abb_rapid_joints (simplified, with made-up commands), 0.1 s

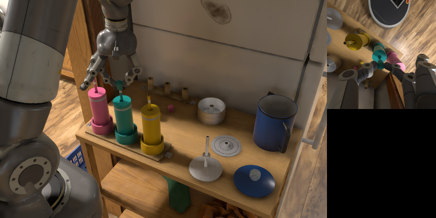R joints 9 26 37 111 -30 59 -110, 501 196 249, -7 5 -100, -62 78 8, 14, tips 0 -22 175, 30 103 173, 0 16 177, -30 94 176. Torso joints 852. Base. Camera -95 -447 823, 61 48 -62, 60 -80 -3
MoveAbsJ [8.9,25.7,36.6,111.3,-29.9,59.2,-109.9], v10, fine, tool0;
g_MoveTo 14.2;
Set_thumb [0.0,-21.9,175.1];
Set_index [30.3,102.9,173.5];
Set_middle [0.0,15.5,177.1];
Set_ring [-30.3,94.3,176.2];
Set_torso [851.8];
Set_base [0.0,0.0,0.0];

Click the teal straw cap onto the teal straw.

MoveAbsJ [8.3,27.0,36.0,111.5,-30.4,57.7,-108.7], v60, fine, tool0;
g_MoveTo 0.0;
Set_thumb [0.0,4.5,163.3];
Set_index [30.3,107.8,170.1];
Set_middle [0.0,-24.6,154.2];
Set_ring [-30.3,95.0,176.0];
